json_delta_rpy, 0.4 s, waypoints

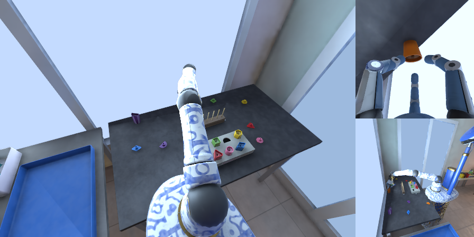R 720 -315 113, 29 -14 -95, 95 13 27, 48, tips 0 -32 146, 28 16 146, -27 16 146. Base. Camera 10 115 802, 59 -30 -75, -45 -89 0

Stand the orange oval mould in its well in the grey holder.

{"arm": {"position": {"x": 1.5, "y": -3.5, "z": -44.9}, "rotation": {"roll": -1.2, "pitch": 0.1, "yaw": 3.1}, "grip": 0.33, "thumb": {"thumb_x": 0.0, "thumb_y": 0.5, "thumb_z": -0.1}, "index": {"index_x": -0.4, "index_y": -0.6, "index_z": 0.0}, "middle": {"middle_x": 0.0, "middle_y": -0.1, "middle_z": -0.3}}}
